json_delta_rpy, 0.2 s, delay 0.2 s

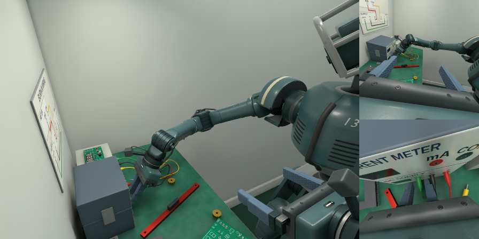R 619 -248 60, 57 3 -82, 6 -100 0, 27. L 408 87 299, 6 -98 -21, -100 -7 3, 110. Base. Camera 681 299 586, -36 -83 -43, -91 40 -2

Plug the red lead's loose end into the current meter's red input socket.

{"right": {"position": {"x": -9.4, "y": -17.9, "z": 4.3}, "rotation": {"roll": -0.1, "pitch": 0.3, "yaw": -7.3}}}
